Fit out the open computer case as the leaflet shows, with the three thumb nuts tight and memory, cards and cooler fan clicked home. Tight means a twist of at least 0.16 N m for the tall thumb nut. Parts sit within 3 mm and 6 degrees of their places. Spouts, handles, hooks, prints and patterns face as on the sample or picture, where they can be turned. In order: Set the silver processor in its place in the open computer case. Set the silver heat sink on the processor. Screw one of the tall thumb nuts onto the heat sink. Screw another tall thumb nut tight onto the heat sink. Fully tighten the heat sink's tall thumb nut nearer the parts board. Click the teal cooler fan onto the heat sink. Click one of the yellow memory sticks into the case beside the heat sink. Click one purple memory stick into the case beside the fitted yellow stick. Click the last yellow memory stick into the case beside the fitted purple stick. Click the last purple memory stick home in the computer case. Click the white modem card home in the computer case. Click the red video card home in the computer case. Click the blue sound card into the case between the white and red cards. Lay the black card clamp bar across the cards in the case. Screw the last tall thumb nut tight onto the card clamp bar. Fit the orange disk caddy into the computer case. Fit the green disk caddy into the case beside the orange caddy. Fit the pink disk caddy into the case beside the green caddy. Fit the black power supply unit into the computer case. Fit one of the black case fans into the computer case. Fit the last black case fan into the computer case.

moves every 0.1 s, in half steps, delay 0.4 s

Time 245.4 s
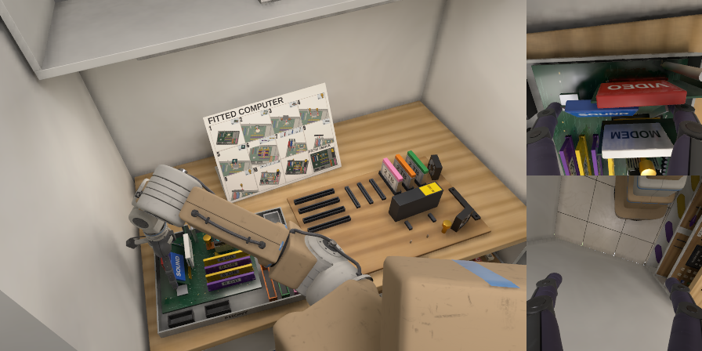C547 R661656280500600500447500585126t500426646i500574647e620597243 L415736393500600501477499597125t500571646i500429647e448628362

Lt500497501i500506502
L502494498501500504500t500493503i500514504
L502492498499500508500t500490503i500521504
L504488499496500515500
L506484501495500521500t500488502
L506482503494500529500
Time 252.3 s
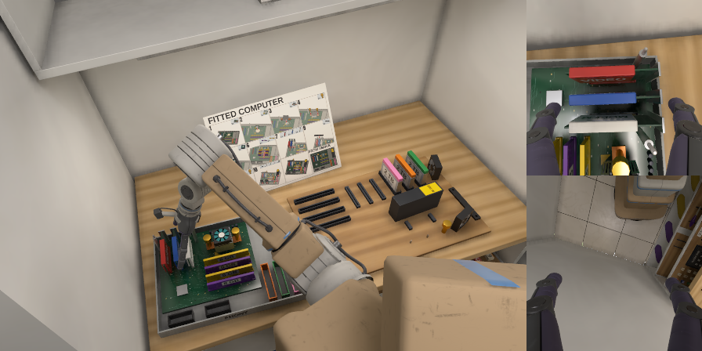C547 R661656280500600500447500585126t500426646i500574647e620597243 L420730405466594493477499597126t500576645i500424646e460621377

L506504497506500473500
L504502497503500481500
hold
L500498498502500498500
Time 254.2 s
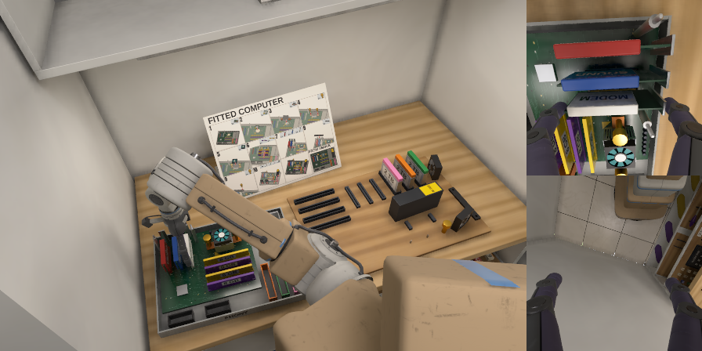C547 R661656280500600500447500585126t500426646i500574647e620597243 L425731406500600501478499597117t500567647i500433647e453624368

L497494496
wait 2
Lt500486502i500524503
L500494498t500495501i500508502
Lt500501500i500499500
Lt500503500i500497500
Lt500505500i500496500
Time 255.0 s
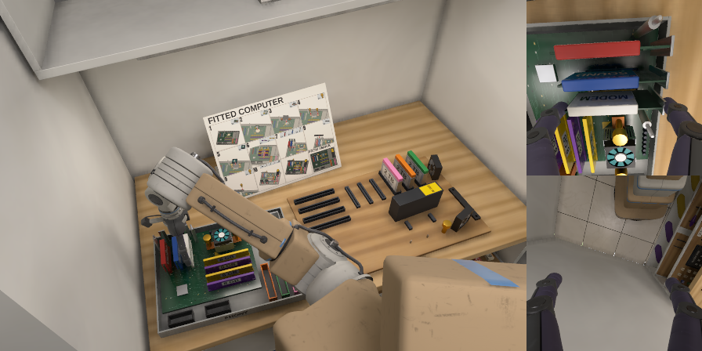C547 R661656280500600500447500585126t500426646i500574647e620597243 L424731406500600500478500597119t500568647i500432647e453624368

Lt500509498i500491498
Lt500507498i500493498
Li500496499
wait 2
L499496496
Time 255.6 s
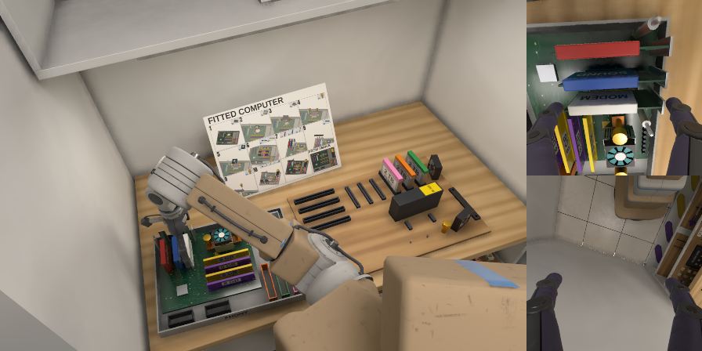C547 R661656280500600500447500585126t500426646i500574647e620597243 L424730406500600501477499597126t500576645i500424645e453624368

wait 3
L497498496
L483498494
L469500492
L462500489
L460500487500498500500
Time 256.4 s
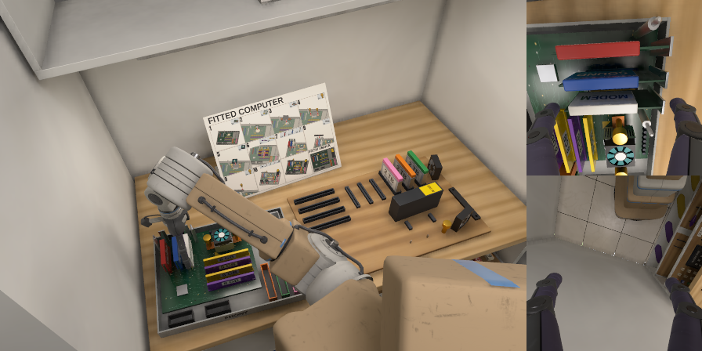C547 R661656280500600500447500585126t500426646i500574647e620597243 L424730406500600501478499597126t500578644i500423645e453624368

L458500488
L460502489
L464500489
L468500490
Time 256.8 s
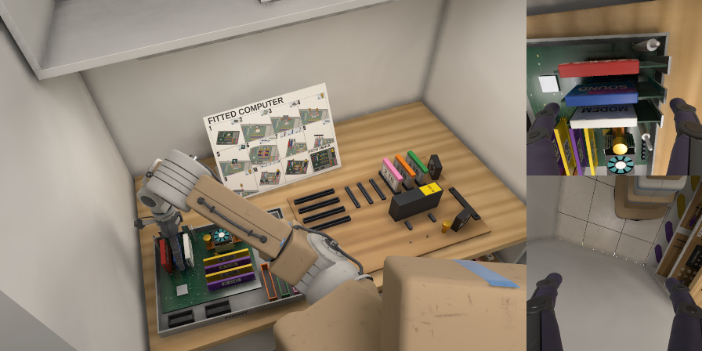C547 R661656280500600500447500585126t500426646i500574647e620597243 L418731404500600500477499597126t500578644i500423645e451627368

L481498495
L494498497
hold
hold
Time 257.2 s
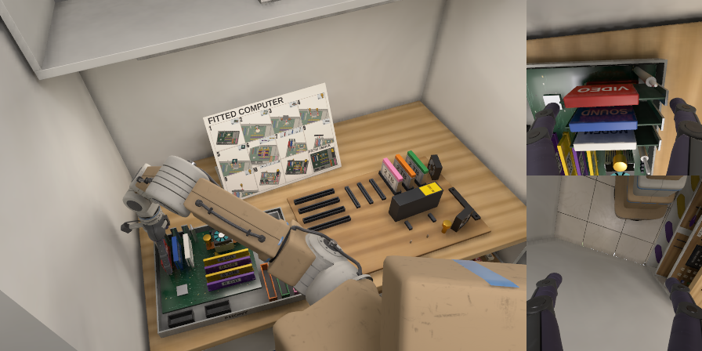C547 R661656280500600500447500585126t500426646i500574647e620597243 L409732402500600500477500597126t500578645i500423645e450631369

Lt500493502i500507502
Lt500492502
Lt500494501i500505501
Lt500496500i500505500
Lt500497500i500505500
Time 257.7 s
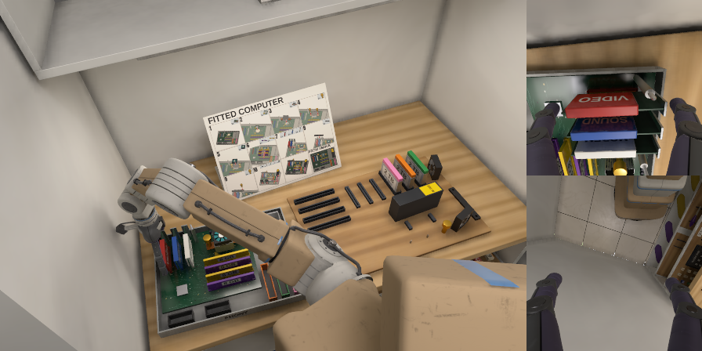C547 R661656280500600500447500585126t500426646i500574647e620597243 L408732402500600500477500597126t500578645i500423645e449632369

Lt500497500i500502500
Lt500501501i500502501
Lt500494502i500513503
Lt500486503i500525504
Lt500480503i500532504
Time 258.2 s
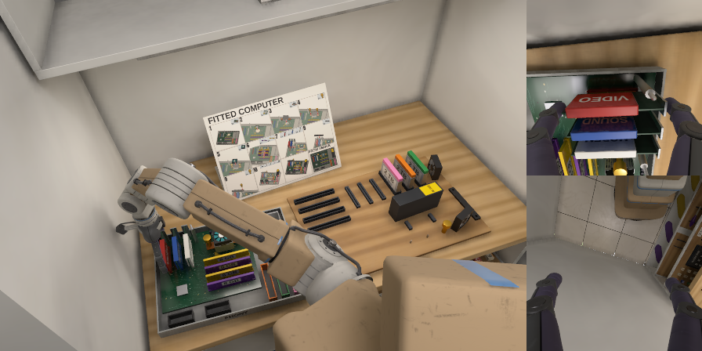C547 R661656280500600500447500585126t500426646i500574647e620597243 L408732402500600500477500597121t500568646i500431646e449632369

hold
L502496498t500481503i500532503
L504496497
L504494497
L502492498
L500492498500500500500
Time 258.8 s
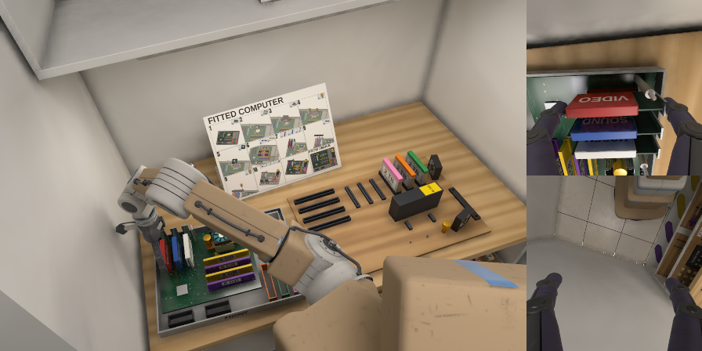C547 R661656280500600500447500585126t500426646i500574647e620597243 L408732402500600500477500597117t500567647i500433647e449632369

hold
hold
Lt500491502i500516503
Lt500499500i500500501
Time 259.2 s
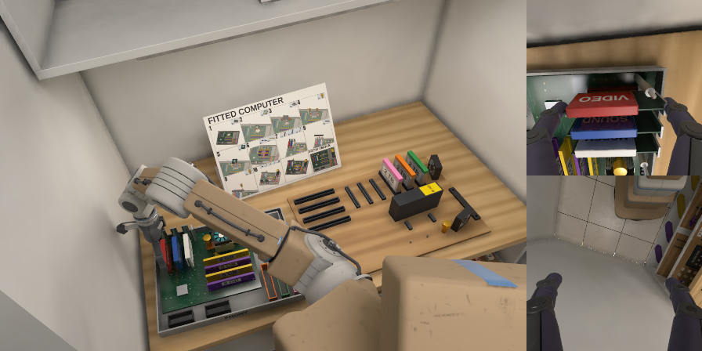C547 R661656280500600500447500585126t500426646i500574647e620597243 L408732402500600500477500597117t500567647i500433647e450631369

Lt500502500i500498500
Lt500504500i500496500
Lt500504500i500497500
hold
Lt500502500
hold
L502488498
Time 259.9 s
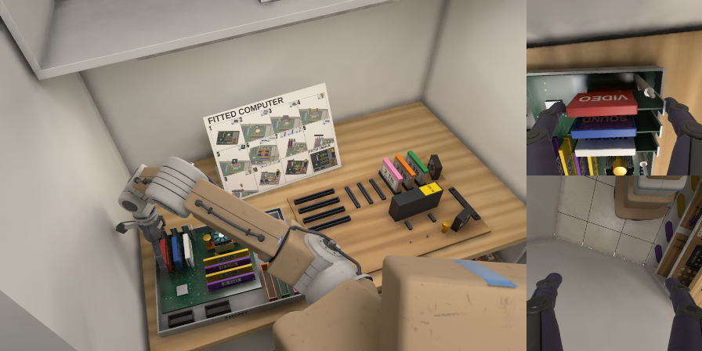C547 R661656280500600500447500585126t500426646i500574647e620597243 L408731402499600500477500597125t500570647i500429647e450631369

L501468496t500501499
L499444496
L499422496
L500412498
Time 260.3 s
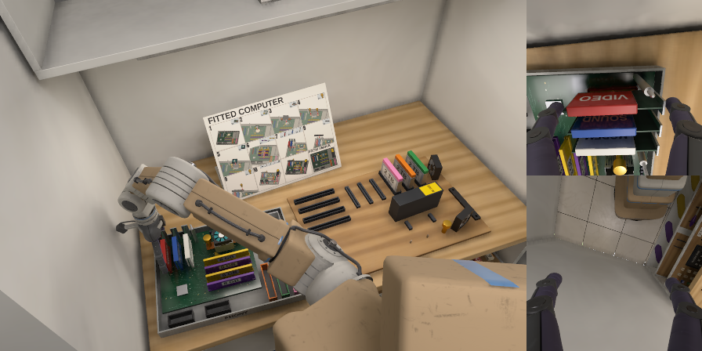C547 R661656280500600500447500585126t500426646i500574647e620597243 L408731402500600500477500597126t500573647i500427647e450630369

L500406498
L499406496
L499406496
L500406498
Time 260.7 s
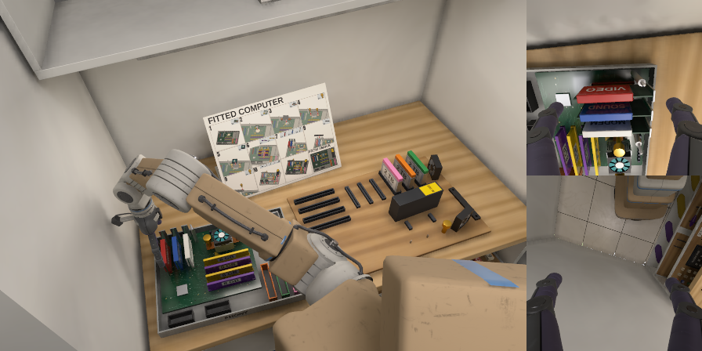C547 R661656280500600500447500585126t500426646i500574647e620597243 L408718402499600500477500597126t500574646i500427647e454621367

L499408496
L499406496
L497406496
L498408498
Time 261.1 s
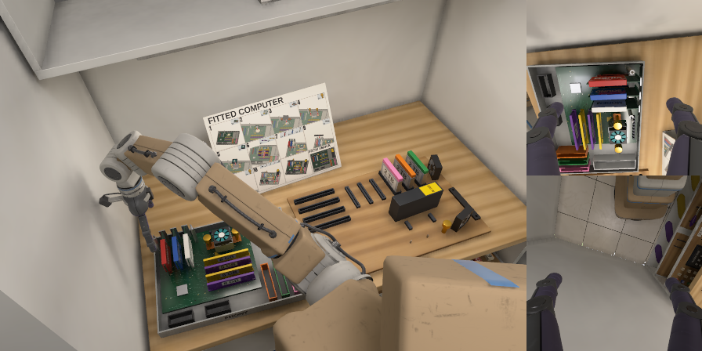C547 R661656280500600500447500585126t500426646i500574647e620597243 L408698402499600500477500597126t500574646i500427647e460613366

L500408498
L499408496
L499406496
L499406496
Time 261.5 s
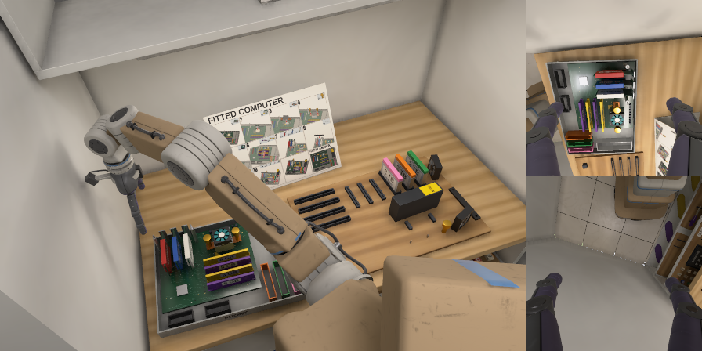C547 R661656280500600500447500585126t500426646i500574647e620597243 L408678402499600500476500597126t500574646i500427647e465608368

L497408496
L497422496
L500446498
L499462494501500504500e458542488
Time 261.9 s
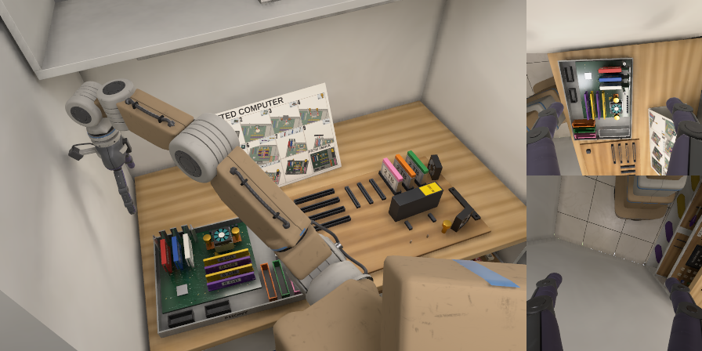C547 R661656280500600500447500585126t500426646i500574647e620597243 L408658402499600500477500597126t500574646i500427647e467608371

L497478492503498506500e473518480
L497490490
L499498494502500500500
hold
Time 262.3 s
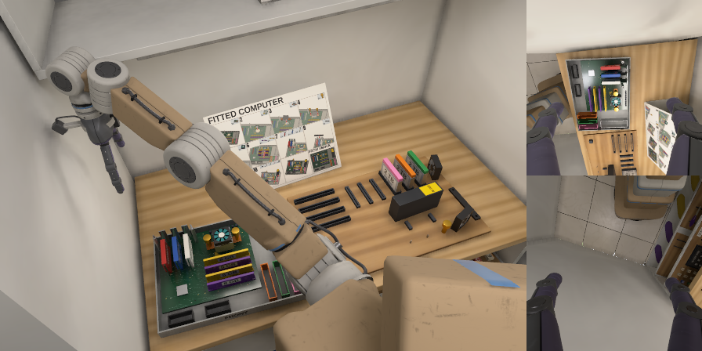C547 R661656280500600500447500585126t500426646i500574647e620597243 L408643403499600500477500597126t500574646i500427647e459618372

L500500498
hold
hold
hold
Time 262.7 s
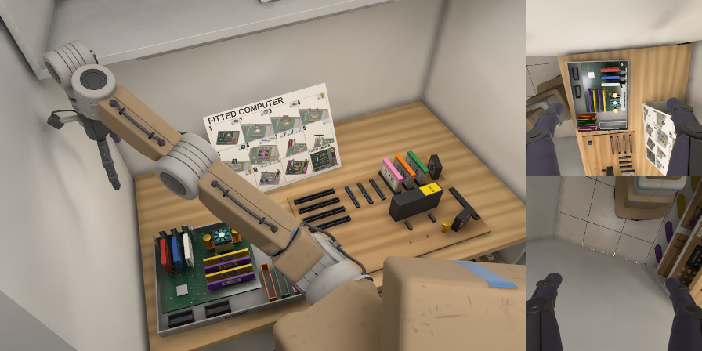C547 R661656280500600500447500585126t500426646i500574647e620597243 L408641402496600501476498597126t500574646i500427647e457618370

hold
Le504492497
Le514480496
Le518476500
hold
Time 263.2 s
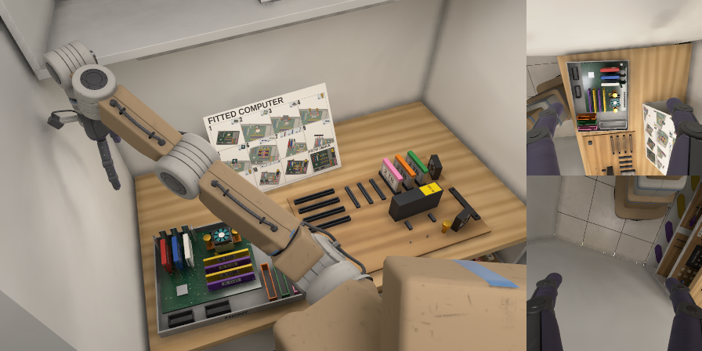C547 R661656280500600500447500585126t500426646i500574647e620597243 L408641402496600501476498597126t500574646i500427647e457618370

Li500499500e512494511
L509498507t500507496i500492496
L525500521500498500500t500507497
L543512534500496500500i500494497
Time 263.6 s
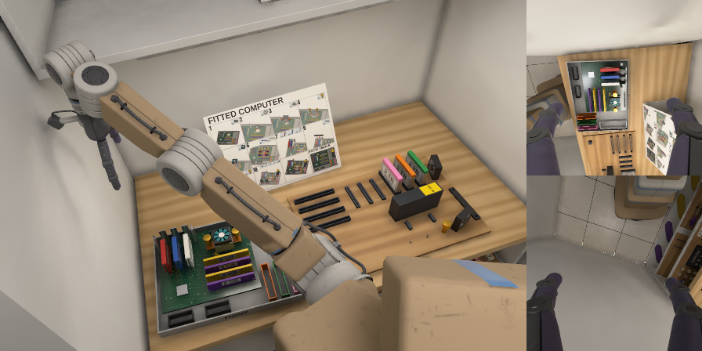C547 R661656280500600500447500585126t500426646i500574647e620597243 L408641402497600501476498597126t500574646i500427647e460614369

L559530546
L570544551502496500500e568458513
L571552547502496500500e557474520
L572558542500496500500e543488522
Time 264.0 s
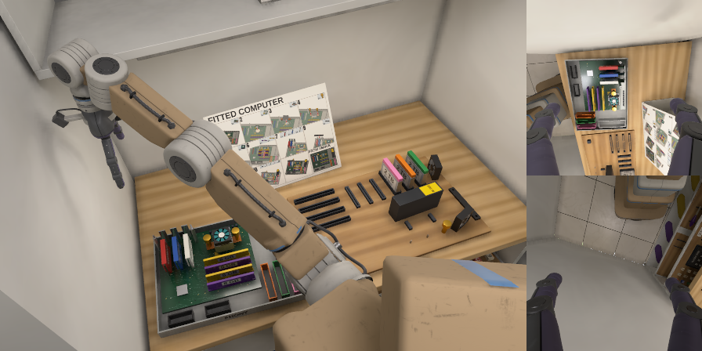C547 R661656280500600500447500585126t500426646i500574647e620597243 L411642405497600501475498597126t500580643i500421644e468608371

L574558536500494500500e527498519
L577558532e509502509
L576556526500494498500e490504497
L578556522500494498500e476504487
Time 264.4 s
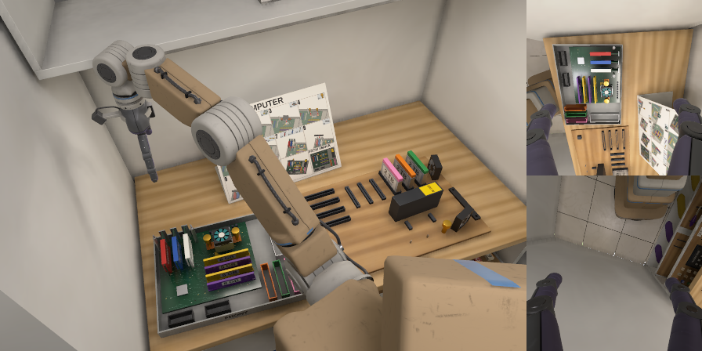C547 R661656280500600500447500585126t500426646i500574647e620597243 L426652417496600501473498596126t500581643i500419643e480601375

L581554517500494498500e470508484
L583554513
L582556511502496500500
L582558507502494500500
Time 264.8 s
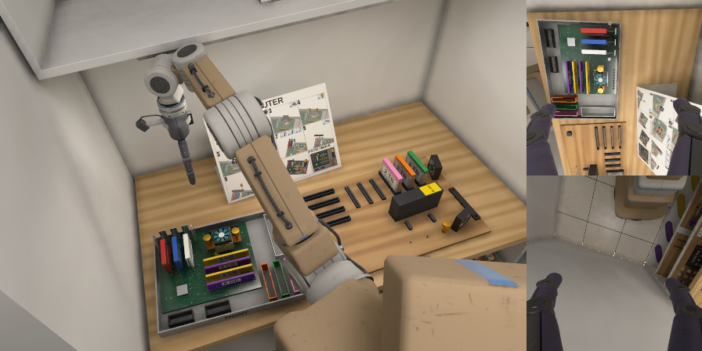C547 R661656280500600500447500585126t500426646i500574647e620597243 L443666424496600501469498595126t500581643i500419643e479601374

L581562503
L579564499500496498500
L576562496500496498500
L566554493500496498500
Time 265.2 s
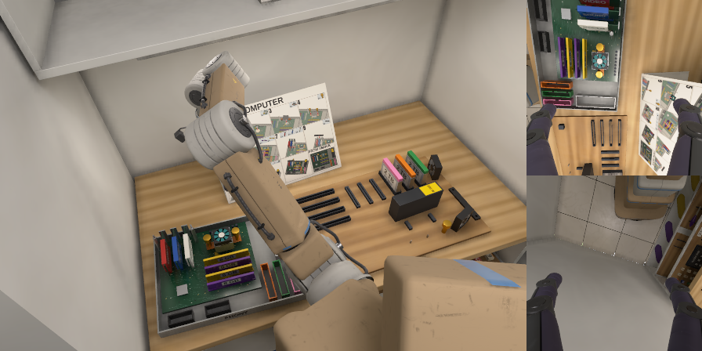C547 R661656280500600500447500585126t500426646i500574647e620597243 L461679427495600501466498594126t500581643i500419643e471605371

L549540491
L529524492502498498500
L513508494
hold
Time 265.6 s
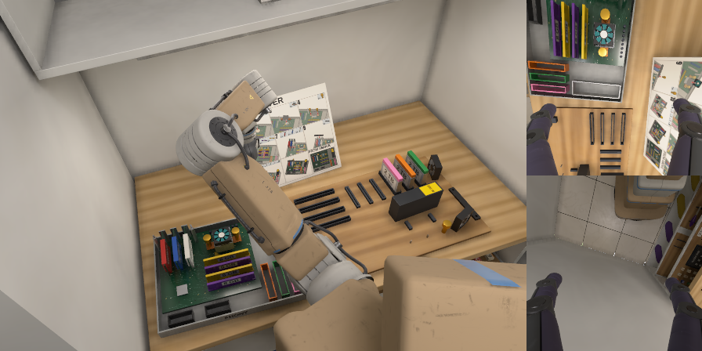C547 R661656280500600500447500585126t500426646i500574647e620597243 L478693428495600500463498593126t500581643i500419643e467611375

hold
hold
B503501498
B510502491
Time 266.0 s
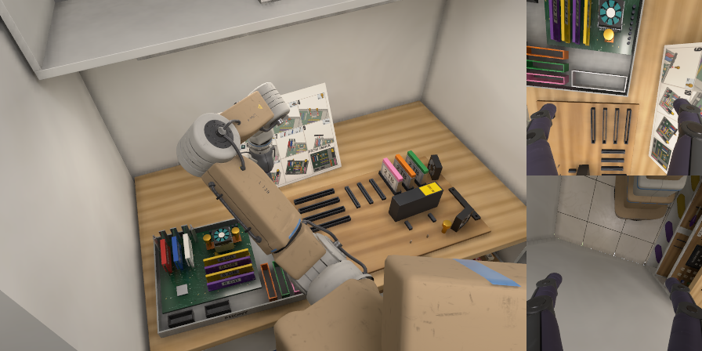C547 R661656280500600500447500585126t500426646i500574647e620597243 L484698427496600501462497592126t500581643i500419643e466613377

B519503483
L504498499 B527504476
B534506470
B540507465
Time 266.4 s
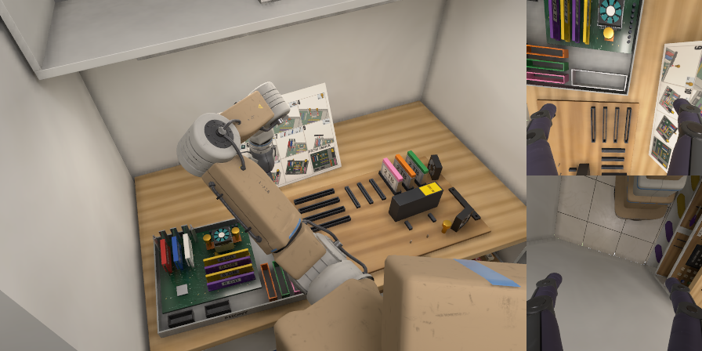C547 R662656279500600500448500585126t500426646i500574647e621597243 L486698428497600501463498593126t500581643i500419643e469613379

B543507462
B543507462
B541507463
B536506468
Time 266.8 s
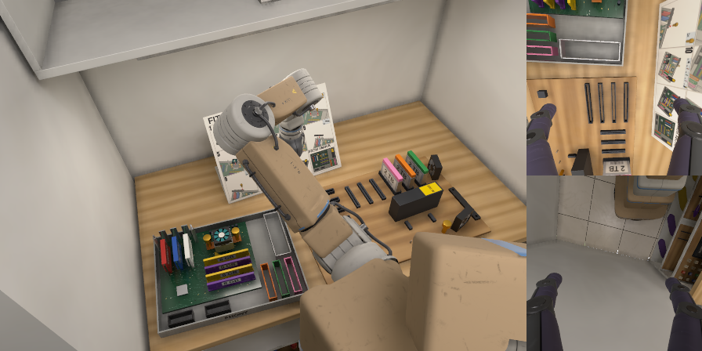C547 R673656279500600500456500590126t500426646i500574647e629597246 L511698442496600501471498596126t500581643i500419643e489613395

B532505472
B524504479
B514502487
hold
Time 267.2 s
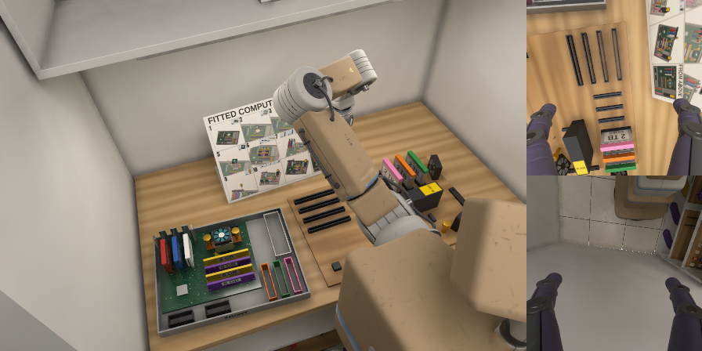C547 R686656276500600500466500594126t500426646i500574647e638597248 L543698457496600502482498598126t500581643i500419643e515613411

hold
hold
hold
hold
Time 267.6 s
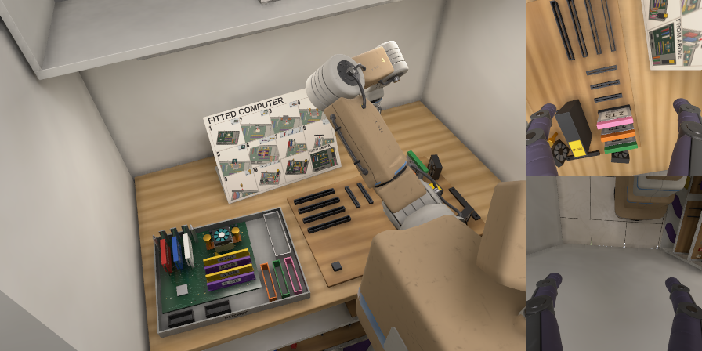C547 R692656275500600500470500595126t500426646i500574647e642597248 L556698461496600502486498599126t500581643i500419643e526613416

hold
hold
hold
hold
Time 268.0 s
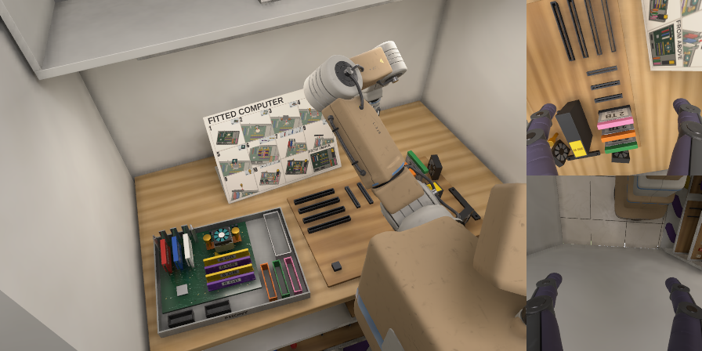C547 R691656275500600500470500595126t500426646i500574647e642597249 L556698461497600502486498599126t500581643i500419643e526613417

hold
L529502490500498500500
L560506482
L583512475499496498500
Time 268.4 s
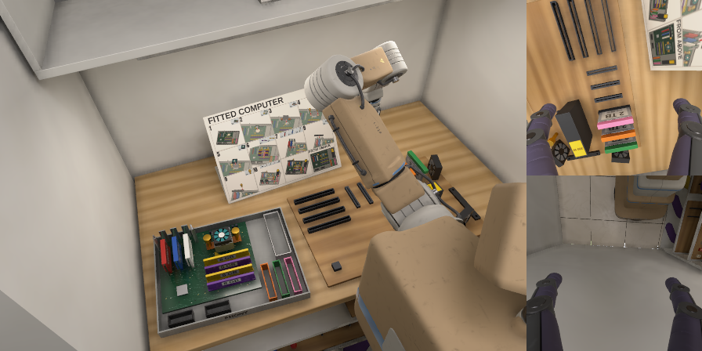C547 R691656275500600500470500595126t500426646i500574647e642597249 L556698461497600502486498599126t500581643i500419643e526613417

L596518471499494498500
L603526471499494498500e558514541
L601532472499494498500e565514538
L600536470500496496500e572520538
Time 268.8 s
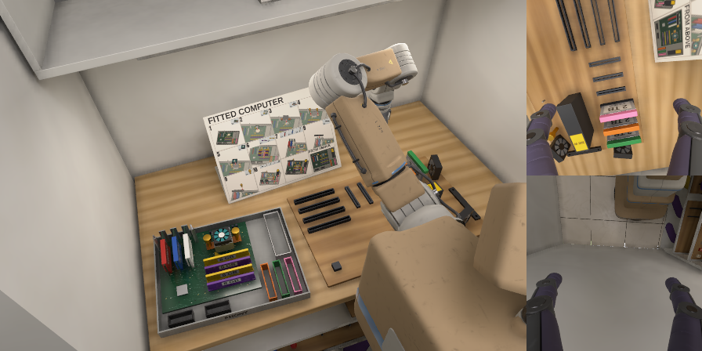C547 R691656275500600500470500595126t500426646i500574647e642597249 L567700458497600502484498599126t500581643i500419643e531615421

L600538470500496496500e578520533
L601536472498494496500
L599536472498494496500
L599538472500496496500
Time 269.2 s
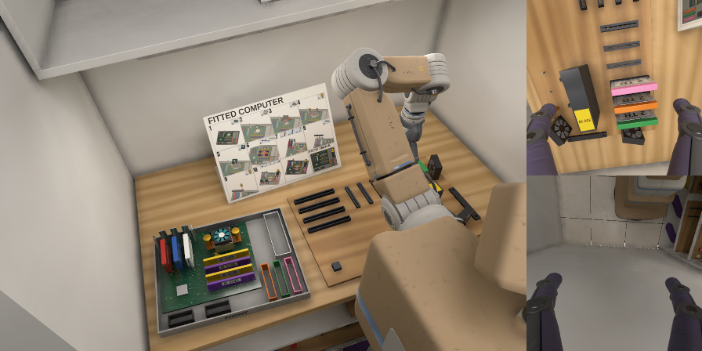C547 R691656275500600500470500595126t500426646i500574647e642597249 L590707452497600501480498598126t500581643i500419643e545618429

L601538472500496496500
L599540472500496496500
L593546475498496496500
L576566480498496496500
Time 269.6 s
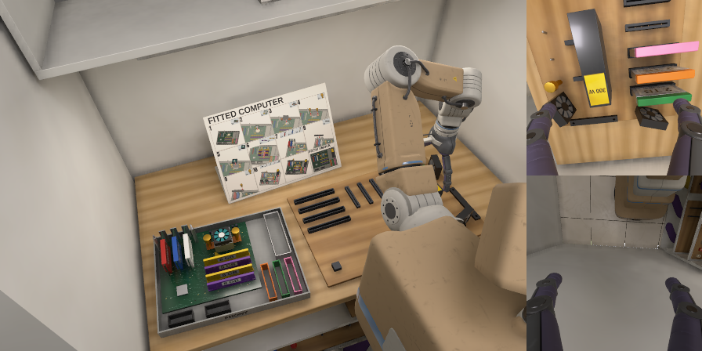C547 R691656275500600500470500595126t500426646i500574647e642597249 L612716446498600501476499597126t500581643i500419643e565621433

L550580486
L529568490
L515546494
L506522498501500497500
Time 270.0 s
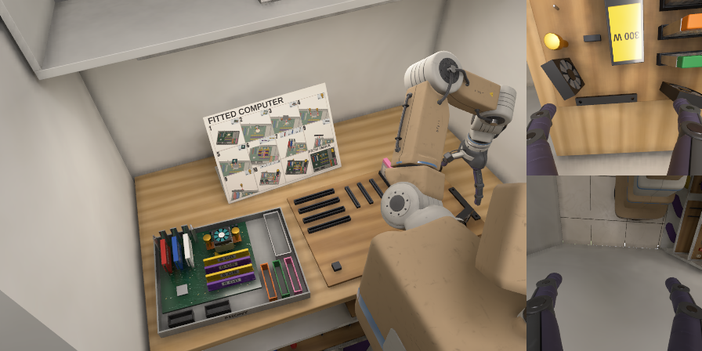C547 R691656275500600500470500595126t500426646i500574647e642597249 L631728441498600500472500596126t500581643i500419643e586626431

hold
hold
hold
hold
